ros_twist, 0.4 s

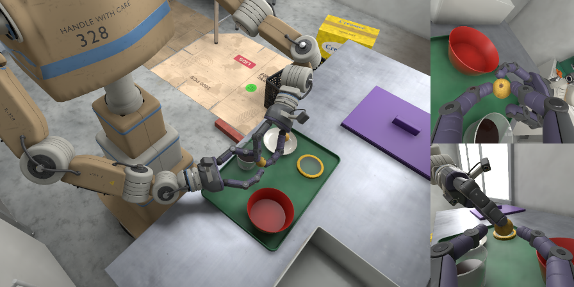R 539 39 100, 54 84 7, 84 -54 -9, 38, tips 0 -28 146, 0 27 146. L 549 56 107, 24 -87 -44, -55 -49 68, 19, tips 0 17 146, 0 -19 146. Base. Camera 713 -317 734, -38 43 -82, 75 67 1

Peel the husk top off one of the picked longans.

right_twist: {linear: {x: 0.006, y: 0.011, z: 0.000}, angular: {x: 0.00, y: 0.00, z: 0.00}}
right_gripper: {position: 0.026}
right_thumb: {thumb_x: 0.000, thumb_y: 0.020, thumb_z: -0.001}
right_index: {index_x: 0.000, index_y: -0.017, index_z: -0.001}
left_twist: {linear: {x: -0.001, y: 0.001, z: 0.000}, angular: {x: 0.00, y: 0.00, z: 0.00}}
left_gripper: {position: 0.004}
left_thumb: {thumb_x: 0.000, thumb_y: 0.000, thumb_z: 0.000}
left_index: {index_x: 0.000, index_y: 0.000, index_z: 0.000}
cmd_vel: {linear: {x: 0.000, y: 0.000}, angular: {z: 0.000}}
